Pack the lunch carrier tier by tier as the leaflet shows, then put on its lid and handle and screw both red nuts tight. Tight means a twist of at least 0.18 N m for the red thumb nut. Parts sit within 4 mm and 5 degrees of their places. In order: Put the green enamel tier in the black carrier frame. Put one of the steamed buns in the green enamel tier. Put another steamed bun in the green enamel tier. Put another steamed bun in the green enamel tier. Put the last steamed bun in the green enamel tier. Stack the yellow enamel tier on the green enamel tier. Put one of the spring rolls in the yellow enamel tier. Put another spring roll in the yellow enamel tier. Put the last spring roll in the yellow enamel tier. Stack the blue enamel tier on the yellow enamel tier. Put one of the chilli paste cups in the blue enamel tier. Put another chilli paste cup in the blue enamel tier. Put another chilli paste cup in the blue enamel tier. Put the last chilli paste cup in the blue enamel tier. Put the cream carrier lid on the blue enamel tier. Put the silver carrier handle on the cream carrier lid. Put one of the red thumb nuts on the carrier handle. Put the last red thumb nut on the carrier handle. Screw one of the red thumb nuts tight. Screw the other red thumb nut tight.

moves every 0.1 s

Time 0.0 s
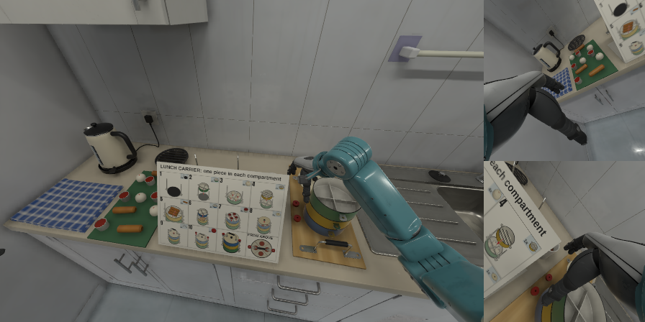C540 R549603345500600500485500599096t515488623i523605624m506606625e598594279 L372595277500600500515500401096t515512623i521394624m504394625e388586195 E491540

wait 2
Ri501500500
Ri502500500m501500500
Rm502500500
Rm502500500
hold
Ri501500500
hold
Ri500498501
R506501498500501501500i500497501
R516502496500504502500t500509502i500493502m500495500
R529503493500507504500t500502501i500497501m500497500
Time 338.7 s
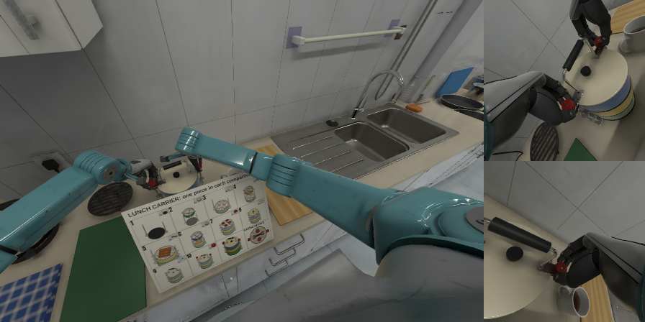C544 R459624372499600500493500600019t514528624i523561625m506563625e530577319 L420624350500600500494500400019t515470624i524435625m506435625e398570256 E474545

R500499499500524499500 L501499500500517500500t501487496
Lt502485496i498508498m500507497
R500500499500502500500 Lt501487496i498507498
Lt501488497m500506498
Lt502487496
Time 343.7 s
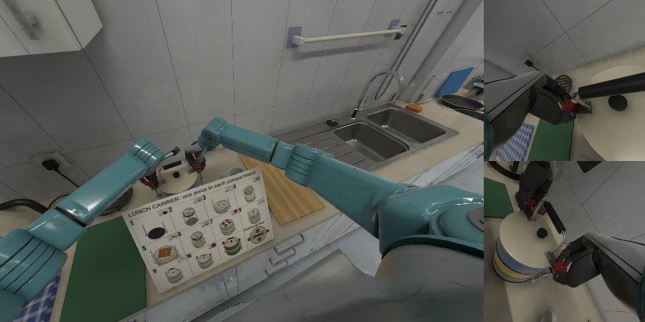C544 R459624372500600500420500559020t514529624i524563625m506565625e543575324 L420623350500600500586500448021t515472625i524436626m506435626e416572268 E474545

R500500500500536500500 L500500500500538500500t501487496i499505498m500504497
R500500500500537500500t502515496i499493498m499492497 L500500500500540500500t501484495i499507498m500506497
R500500501500538500500 L500500500500539500500t500484495m500507497
R500500501500539500500 L499499500500538499500t500484495i499508498m500508498
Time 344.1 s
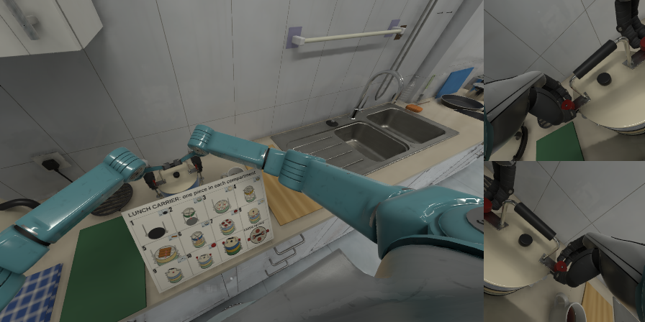C544 R459624372500600500460500592019t514530624i524563625m506565625e537577321 L420624350499600500546500411019t517470624i524436625m506435625e404573260 E474545

R500500500500539500500t503512497m500493498 L500499501500537499500t499484495e481491489
R500500500500538500500m500494498 L500499501500536499500
R500500500500525500500t503510498i499495499m500495499 L500499501500533500500
Rm500495498 L500499501501528500500
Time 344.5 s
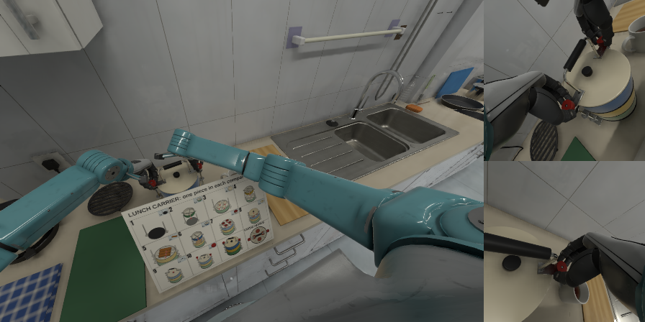C544 R459623372500600500508500600019t514529624i524563625m506565625e525576317 L420624350500600499497499400019t516470624i524437625m507435625e398569257 E474545

R501500500500502500500t503512497m500494498 L500499501501518500500t498489497i499505499m500505498
Rt503513496i498493498m500493497
R500500500t503515496m500492497 Lt498487496
Ri498492498 Lt499485495i499506498m500506497
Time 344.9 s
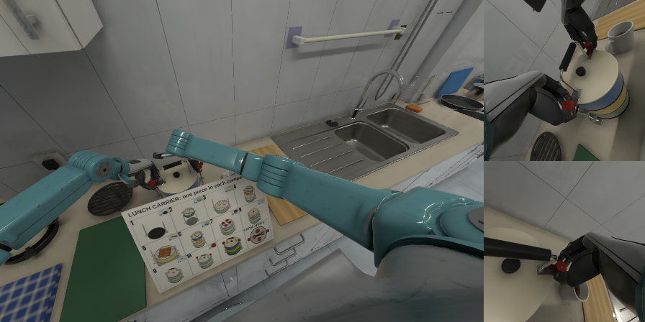C544 R459623372500600500510500600019t514530624i524563625m506565625e524576317 L420624350500600500482500402019t516471625i524437626m507436625e398569257 E474545

Lt499483495i498507498m499507497
Rt502508498i499496499m500496499 Lt499491498i499504499m500504499
R500500501500499500500t500501500i500500499m500499500 L500499500t500499500i501500500m500500501
R500500501500488500500t500499500i500501500m500501500 L500499500500491500500t500501500i501499500m500499500
R500500501500467500500t500499500i500502500m500502500e531503512 L500500500499475500500t500501500i500498500m500498500
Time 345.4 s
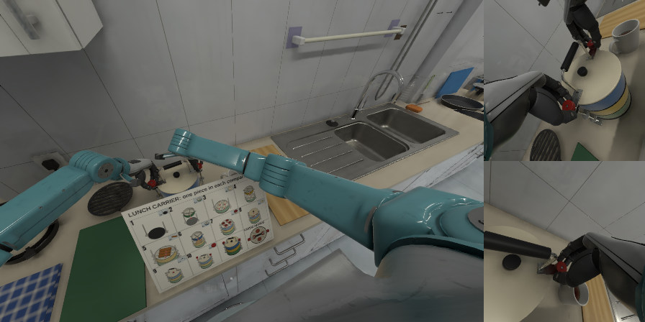C544 R459623372500600500497500600022t514527625i524564625m506566625e526576318 L420623350500600500491500400022t517473625i525436626m506434626e398569257 E474545

R500500500500450500500t500499499i500503500m500503499 L501501500499460500500t500502500i499498500m500498500
R501501500500444500500t500498500i500503500m500503500 L501500500500451500500t500502500i499497500m500497500
R501501500500445500500t499498499i500503500 L500500500501451500500t500504500i500495500m500497500
R500500500500448501500 L500500500500459501500t499502500i500496500
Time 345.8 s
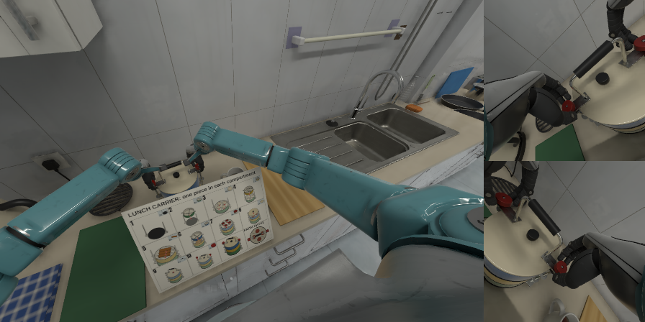C544 R459624372501600500429501570028t514525624i524568625m506569625e541576323 L420624350501600500553500415029t516476625i524431626m506431626e404572260 E474545

R500499501500456501500t500501500m500499500 L500501500500467501500i500498500e522500517
R500498501500470501500 L500501499500471500500
R499499500499483501500t501503500i499496500m500496500 L500500499500473500500t499498500i500502500m500502500
R499499500499492501500t501505500i499495500m500495500 L500500500499476500500
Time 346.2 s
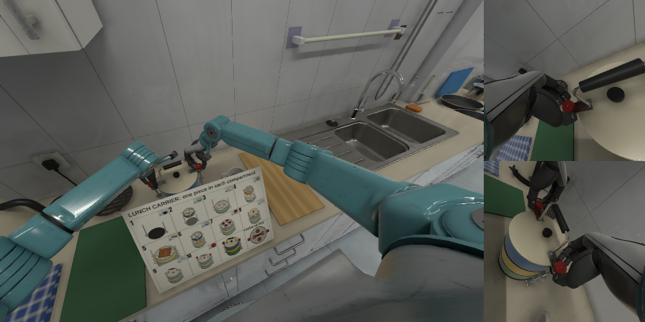C544 R459624372500600500408500538025t514526624i524566625m506566625e542573325 L420623350501600500583500444029t515475625i524431626m506432626e413572266 E474545

R500500500500501500500t501500500m500495500 L501500500499482501500t500494500i500505500m500505500
R500500500500514500500t501501500i500501500m500500499 L500500500500490501500t500493500i500506500m500506500
R500500500500525500500t501507498i500499499m500499499 L500500500500502500500t500496500i500504500m500503500
R500500500500531500500t501513497i499496499m500496498 L499500500500520500500t501494498i499502499m500502498
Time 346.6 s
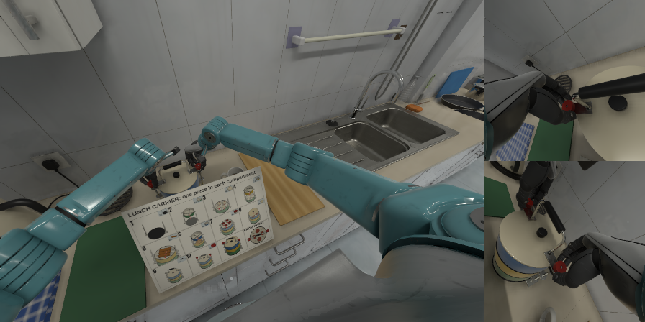C544 R459624372500600500419500558022t515527624i524565625m506565625e543574324 L420623350500600500586500450022t515472625i524435626m506435626e417571269 E474545

R499500499500534500500t502516496i499493498m500494498e495505496 L500501500500534500500t501489496i499503498m500504497
R499500500500537500500t502510498i499496499m500495499 L500501500500539500500t501486495i499505498m500505497
R499500500500538500500i499495499m500494498 L500500500500539500500t500485495i499507498m500505498e470496481
R499500500500539500500t504511497m500493498 L500499500500539500500t499485496
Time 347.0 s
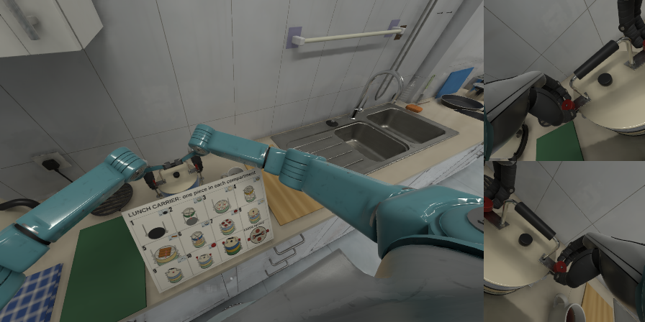C544 R459624372500600500458500591020t513528624i524563625m507564625e539576322 L420624350499600500548500413019t517470624i524435625m506436624e405572261 E474545

R499500500500539500500t504513496i499494498 L500499501500538499500
R500500500500539500500t505515496m499493497 L500499501500537499500m500505498
R500500500500534500500 L500499501500535499500t498486496
R500499500500520500500t506514496 L500499501501532500500
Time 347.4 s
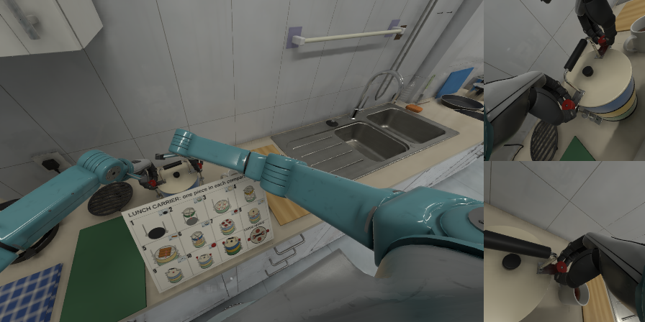C544 R459624372500600500507500600019t512529624i524563625m506564625e527576318 L420624350500600499499499400019t517470624i524435625m506436624e399570257 E474545

R500499500 L501499501501525500500
L501499501501513500500
hold
L501499500500501500500
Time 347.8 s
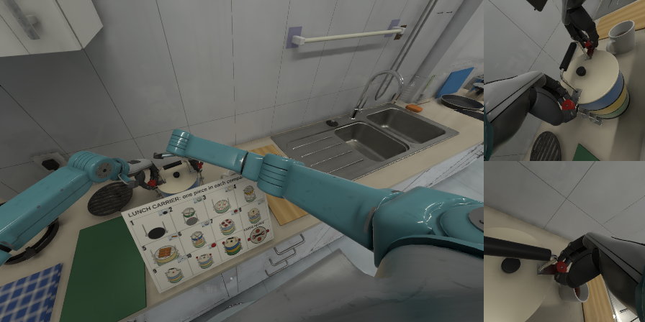C544 R459624372500600500509500600019t512529624i524563625m506564625e525576317 L420624350500600501482501402019t517470624i524435625m506437624e398569257 E474545

Rt508514496
Lt497486496
Rt507512497i499495499m500494498 Lt497488496i499506498m500504499
Rt502505499i500498499m500497499 Lt499495499i500503500m500502500
R500500500500499500500t499500500i500501500m500501500 L501500501500499500500t500501500i500499500m500499500
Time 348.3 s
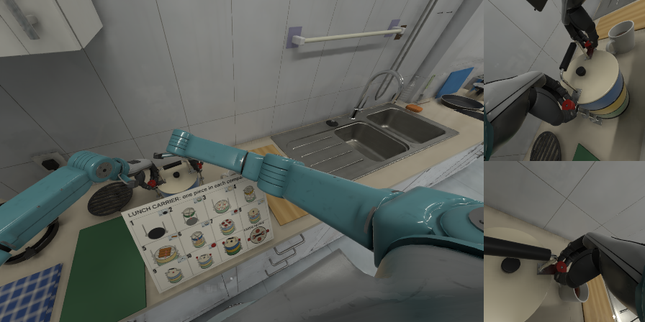C544 R459624372500600500509500600020t512529624i524563625m506564625e525576317 L420624350500600500482500402020t517471624i524435625m506436625e398569257 E474545

R500500500500482500500t500499500m500501500e518501508 L500500501499486500500t500501500i500499500
R500500500500460500500t500499500i500502500m500502500 L500500500499469500500t500501500i500498500m500498500
R501500500500446500500t501498500i500503500m500502500 L501500500500456500500t500501500i500497500m500497500
R502501500500443500500 L501500500500449500500t500502500m500497500e519507513
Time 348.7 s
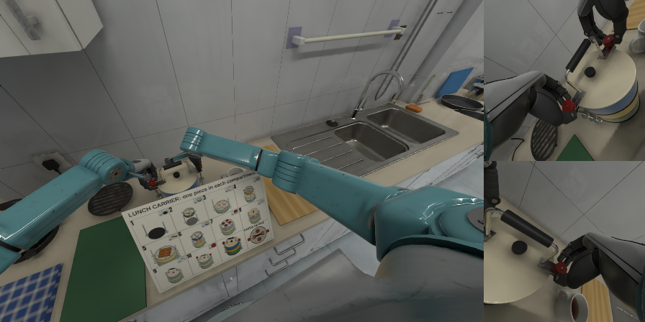C544 R459624372500600500463500593025t512526624i524565625m506567625e536577321 L420624350500600500519500402025t517473625i524433625m506434625e400570258 E474545

R501501500500446500500 L500500500500454501500
R500500500500450500500t501501500i500499500m500499500 L499501500500463501500
R499499500500461501500t502501500i500500501m501500500 L499501499500469501500m500499500
R500499500499475501500t503501500i500501500 L499501499500471501500t499499500i500501500m500501500
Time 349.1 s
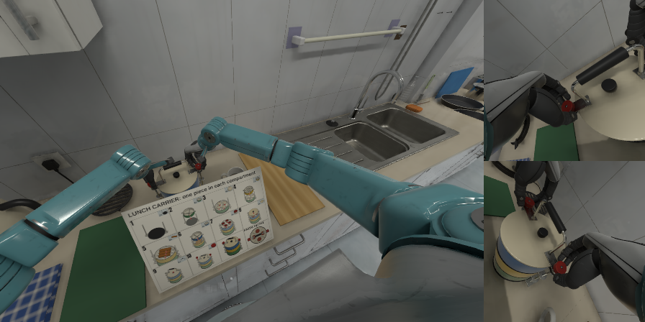C544 R459624372500600501412500548026t513526624i524566625m506567625e543573325 L420624350501600500569500428028t517475625i524431625m506432625e409572264 E474545

R500500500499487501500t502500500i500496500m500496500 L499500500500474501500m500501500
L500500500500477500500t499498500m500500501
R500500500500507500500m500495500 L500500500500485500500t499494500i500505500m500504501
R500500500500519499500t500502500i499501500m500500499
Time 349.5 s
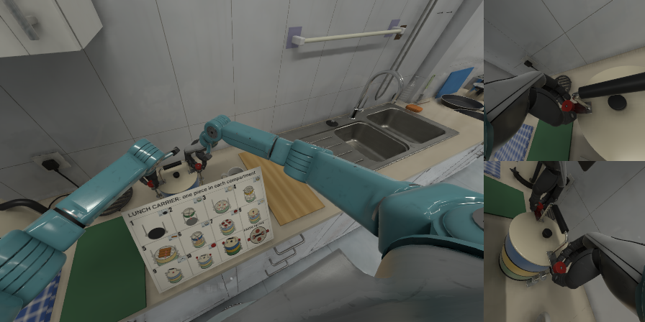C544 R459623372500600500409500541023t515525624i524563625m506564625e542573325 L420624350501600500588500453024t515473625i524433625m506433626e417572269 E474545

R500501499500528500500t501509498i499499499m500498498 L499500500499510501500t500499500i500505500m500506500e490498496
R500501500500533500500t501514497i499496499m500495498 L499500500500526501500t500495499i500501500m500502499
R500500500500536500500t501514496i499494498m500493497 L499501499500536500500t500489497i499503499m500504498
R500500500500537500500t502510498i499495499m499493498e487503495 L500501499500539499500t500482495i499505498m500506497
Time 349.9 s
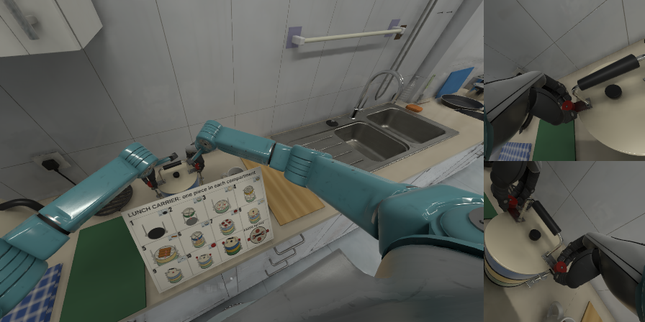C544 R459623372500600500435500576020t513529623i524563625m507565625e541575323 L420623350500600500571500430021t518472625i524436626m506436626e410572265 E474545

R500500501500538500500t504509498 L499500500500540500500i499506498m500506497
R501500501500539500500t505511498m499491497 L500500500500539500500t496484495i499507498
R501500500500540500500t506513497i499495499 L500500500500538500500e480492488
R501500500500539500500i499495498 L500500501500537500500
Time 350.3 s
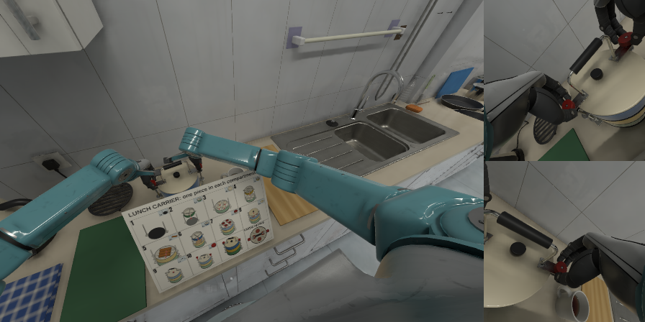C544 R459624372500600500484500599019t512529624i524562625m506564625e532576320 L420624350500600500524500403019t520470625i523435625m506437625e400570258 E474545

R501500500500528499500t507513497 L500500501500534499500t494485495
R501500500500513499500 L500500501500530499500
L501499501501521500500
L501499500t493485495m501504499
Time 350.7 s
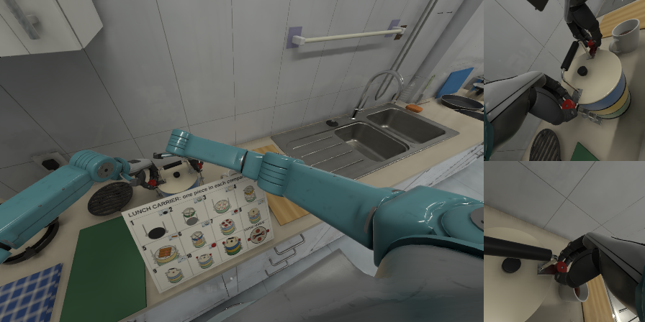C544 R459623372500600500509500600019t512529624i524562624m506564625e525575318 L420624350500600500484500401019t520470624i523435625m506437625e398568257 E474545

Rt509513497i498494499
hold
Lt492486495m500505498
Rt506509498i499496499m500495498 Lt495491497i500506498m500503498
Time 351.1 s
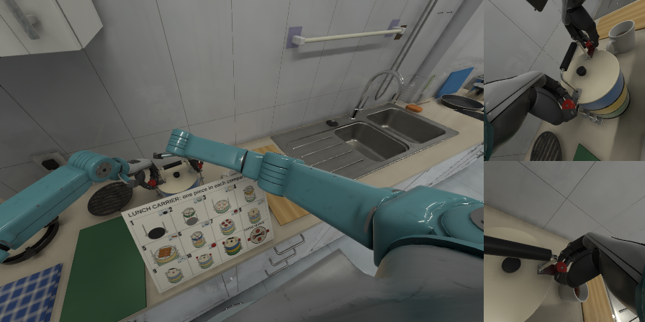C544 R459623372500600500509500600019t512529624i524562625m506564625e525575318 L420624350500600501482500402019t519470624i523434626m506437625e398568257 E474545

R501500500500501500500t501502500i500499500m500499500 L501500501t499498500i500501500m500501500
R501500500500495500500t500499500i500501500m500501500 L501500501499497500500t501501500i500499500m500499500
R500500500500475500500t500499500i500502500m500501500 L501500500499481500500t501501500i499498500m500498500
R501501500500455500500t500498500i500503500m500502500e541504514 L501500500500465500500t500501500i500498500m500497500
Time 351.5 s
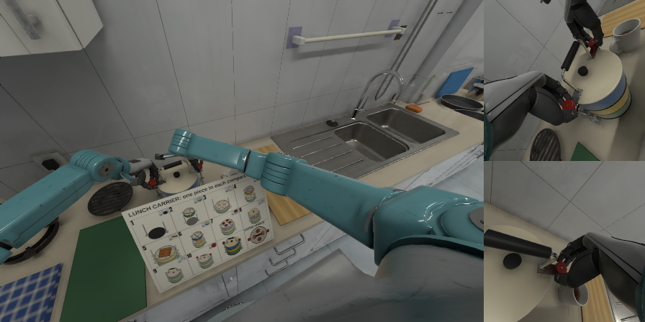C544 R459623372501600500495500600022t511527624i525563625m506566625e529576319 L420624351500600499493499400022t519472625i524433626m506436625e398568257 E474545

R501501500500445500500t500498500i500503500m500503500 L501500500500453500500t500502500i500497500m500497500
R500500500500444501500t500498500i500503500 L500500501500450500500t500503500m500497500
R499499500499447501500 L500500501501457501500
R499498500499452501500t501501500i499500500m500499500 L499500500501465501500m500498500
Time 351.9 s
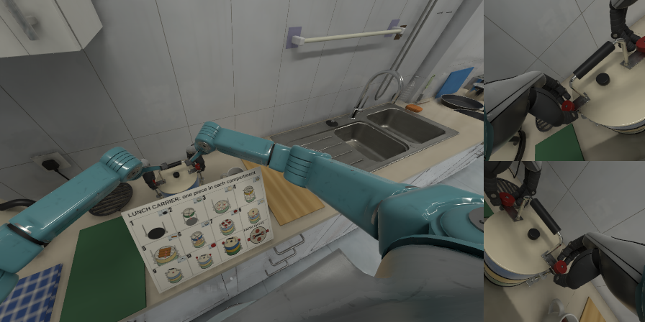C544 R459624372501600500427501569027t512525624i525567625m506568625e542574324 L420624351501600500554500416028t519475625i524430626m506432625e405571261 E474545

R499498500500465501500 L499500499500470501500t498501500e521499516
R499498500500479502500t503504500i499498500m500497500 L499500500500471501500t497499500i500501500m501500500
R499499500500490501500t503505500i500496500m500495500 L500500500500474501500i500502500m501501500
R499500500500498500500t502500500i500496500m500495500 L500500500500479500500t498497500i500503500m500502500
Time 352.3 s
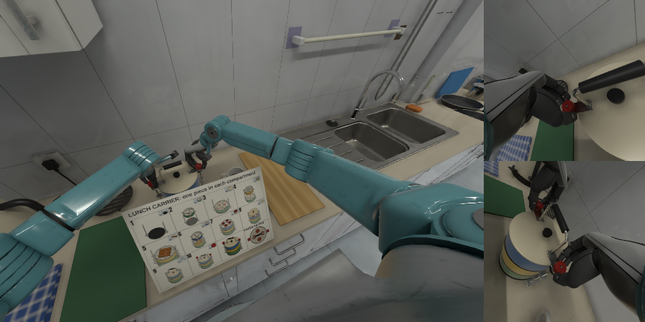C544 R459624372500600500408500539023t514527624i524565625m506565625e542572325 L420624351500600500583500444028t516475625i524431626m506431625e414571268 E474545

R499500500500510500500t501503500i500499500m500499500 L500500500500488500500t499494500i500506500m500505500
R499500499500521500500t502509498i499498499m500498499 L499500500500498500500i500506500m500505500
R500500499500530500500t502516496i499496499m500496498 L500500500500515500500t500499500i500505500m500505500
R500500500500534500500t502517495i499495498m500494497 L499500500500530500500t500495498i500502499m500501499
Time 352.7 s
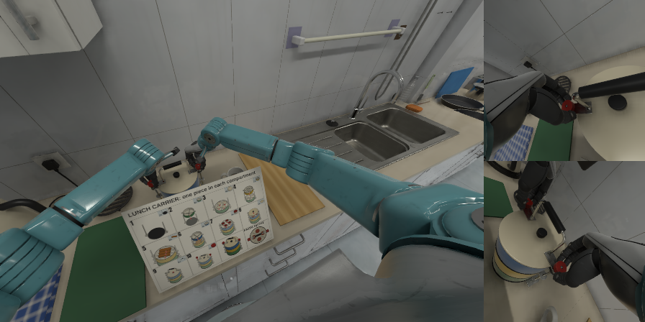C544 R459624372500600500421500561020t513529624i524564625m506565626e543574325 L420624351500600500585500447022t516473625i524436626m506435626e415571268 E474545

R499500500500537500500t503509498i499497499m500495498e491504496 L499500499500538500500t500489497i499504498m500503498e467499480
R500500501500538500500t505510498i499497499 L500500500500539500500t500482495i499507498m500505498
R500499501500539500500t508511498i499496499m499494498 L501500500500539500500i499509497m500505498
R498499499500539501500t508513497i499494499 L501500501500539500500t498484495i499510497
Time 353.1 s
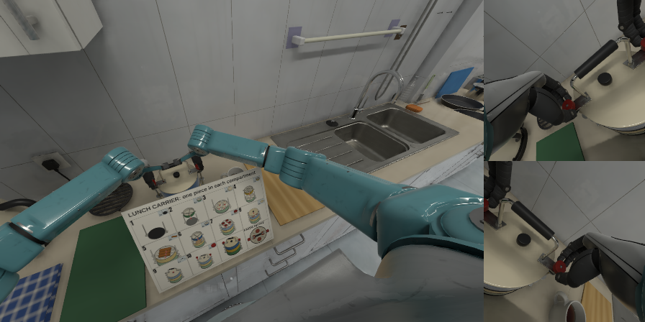C544 R460624372500600500462501593018t510530624i524564625m506563625e537575322 L419624350499600500545500411018t519470624i524435626m506437624e403571260 E474545

R497500499500539500500t508513496i499494498 L501500501500538499500
R498500499500536500500t511513496m500495498 L501499501500536499500t495485495
R498499499500524500500i498494498m500496498 L501499501500533499500
Rt515512497 L502499501501528500500
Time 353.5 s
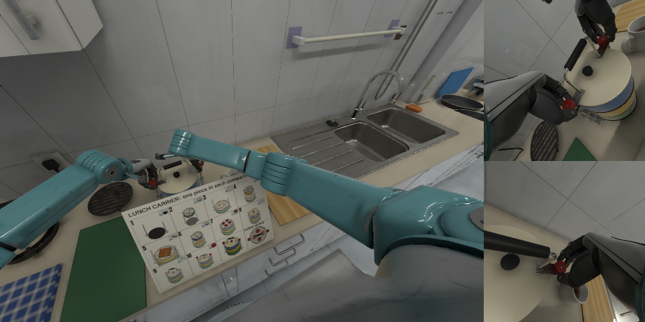C544 R460624372500600500508500600016t507531623i524563625m506562624e526575318 L419624351500600499496499400018t520470624i524436625m506437624e398569257 E474545

R498499499500502500500 L502499501501517500500t493486496
L500499500500507500500
Rt516513497i498493498 Lt493485495i499506498m500505498
hold
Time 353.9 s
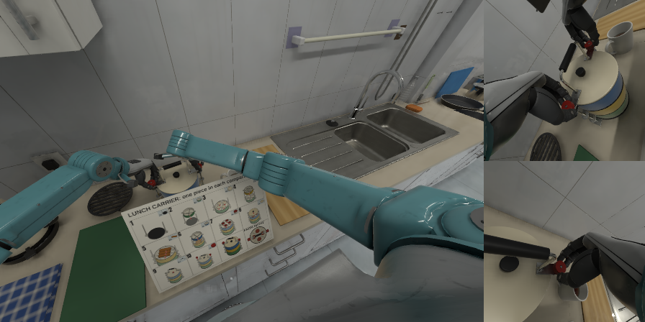C544 R460624372500600500510500599016t507531623i524563625m506562624e525575318 L420624351500600500481500402017t519470624i524438625m506436625e398568257 E474545

R498499500
hold
Rt512510498i498495498m500498499 Lt495489497i499505499m500505499
Rt504503500i499498500m500499500 Lt498496499i500502499m500502499
R497499500500497500500t500499500i500501500m500501500 L499500500500498500500t500501500i500499500m500499500e499496501
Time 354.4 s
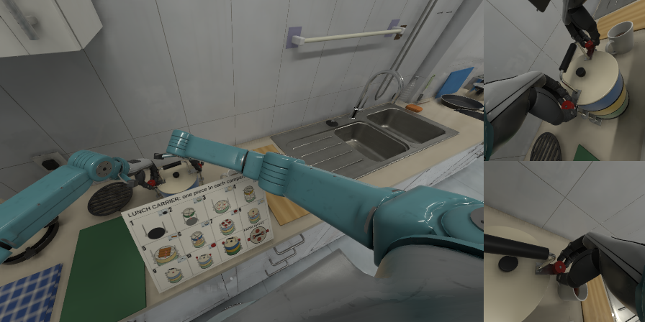C544 R460624372500600500510500600018t507530623i524564625m506561624e525575318 L420624351500600500482500402019t518470624i524437625m506436625e398568257 E474545

R497500500500479500500t500499500m500502500 L499500500500484500500t500501500i500499500
R497500499499458500500t501499500i500502500m500503500e537503514 L499500500500468500500t499502500i500498500m500498500
R499500499499446500500t502499500i500503500m500503500 L499501500500455500500t499502500i500497500m500498500
R500500500499444500500t502498500i500503500m500504500 L500501500500450500500t500503500i500497500m500497500
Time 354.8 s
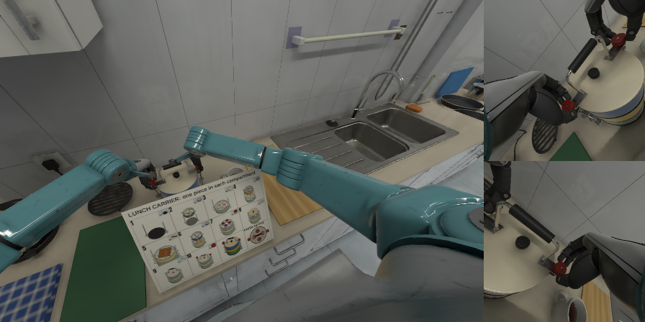C544 R459624372501600500453500588023t508527624i524566625m506565624e536575322 L419624351500600500529500404024t518473625i524433625m506433625e399569258 E474545

R500500500499446501500t501498499m500502500 L500500500500455500500i500497500
R500499500499450501500t500500499i500499500m500499500 L500499501500464500500t500502500i500499500m500499500
R500499501500463501500 L500500500500470501500t498501500i500499500
R500499501500477501500t507500501i500500501m501501501 L500501500500472501500t497500500i500501500m501501500
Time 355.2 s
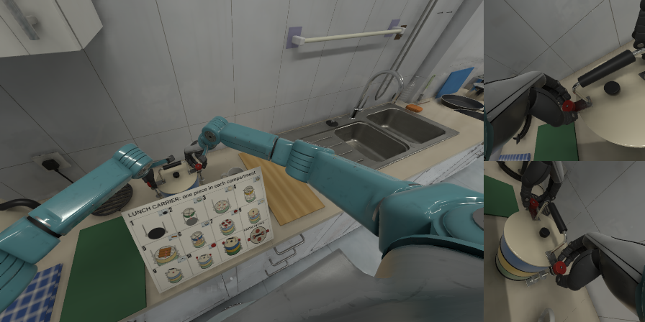C544 R459624372501600501411500546024t508526623i524566625m506565624e543572325 L419623351500600500573500431028t517475625i524432625m506431625e409571264 E474545

R500500500499488501500t507502502i500496501m501498502 L500501500500474500500e522496515
Rm500497501 L501500500500478500500t499498500
R500500500500508501500t502504500i500495499m500495500 L501500500500486500500t499494500i500504500m500504500
R499500500500520500500i499497499m500499499 L501500500499495500500m500505500
